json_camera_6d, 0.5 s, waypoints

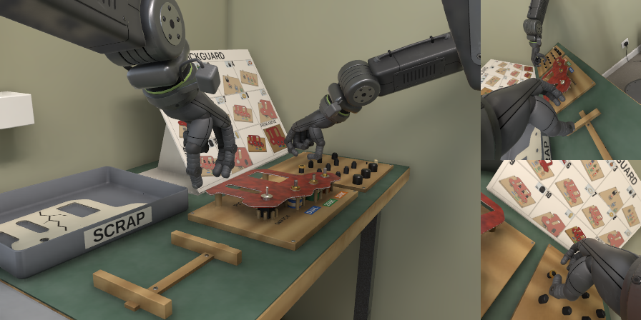R 136 -3 941, -7 95 30, -76 -24 60, 13, tips 14 22 90, 14 57 92, 6 37 62, -8 34 56, -18 33 50. L -39 18 556, -1 97 26, -52 22 -82, 40, tips 13 -13 104, 20 -66 105, 6 -65 105, -8 -34 56, -18 -33 50. Base. Camera 273, 1 -96 -26
{"right": {"position": [0.136, -0.003, 0.941], "rotation": [-0.641, 0.189, -0.744, -0.765, -0.239, 0.598], "gripper": 0.013, "thumb": [0.014, 0.022, 0.090], "index": [0.014, 0.057, 0.092], "middle": [0.006, 0.037, 0.062], "ring": [-0.008, 0.034, 0.056], "little": [-0.018, 0.033, 0.050]}, "left": {"position": [-0.039, 0.018, 0.556], "rotation": [0.853, 0.141, -0.502, -0.521, 0.220, -0.825], "gripper": 0.040, "thumb": [0.013, -0.013, 0.104], "index": [0.020, -0.066, 0.105], "middle": [0.006, -0.065, 0.105], "ring": [-0.008, -0.034, 0.056], "little": [-0.018, -0.033, 0.050]}, "base": [0.000, 0.000, 0.000]}

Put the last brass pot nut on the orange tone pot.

{"right": {"position": [0.135, 0.014, 0.949], "rotation": [-0.736, 0.170, -0.656, -0.675, -0.269, 0.687], "gripper": 0.013, "thumb": [0.014, 0.022, 0.090], "index": [0.014, 0.057, 0.092], "middle": [0.006, 0.037, 0.061], "ring": [-0.008, 0.034, 0.055], "little": [-0.018, 0.032, 0.049]}, "left": {"position": [-0.039, 0.018, 0.556], "rotation": [0.853, 0.140, -0.502, -0.521, 0.220, -0.824], "gripper": 0.039, "thumb": [0.013, -0.013, 0.104], "index": [0.020, -0.065, 0.105], "middle": [0.005, -0.066, 0.105], "ring": [-0.009, -0.034, 0.056], "little": [-0.017, -0.033, 0.050]}, "base": [0.000, 0.000, 0.000]}
